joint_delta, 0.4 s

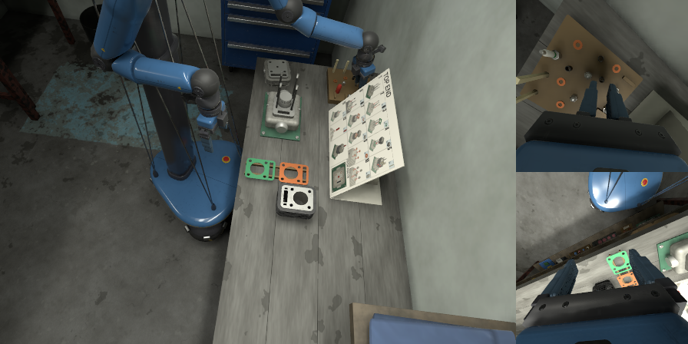R joints 3 -40 143 0 -98 -3, 218 -222 192, 10 0 -99, 0 100 0, 94. L joints 14 27 55 -7 -70 -148, 613 376 76, 18 17 -97, 70 -71 1, 21. Torso joints 835. Base. Camera 515 -788 1046, -12 50 -86, 93 37 8

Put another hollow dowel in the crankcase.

R501500500500500500500 L499505486492509507500 B500500500
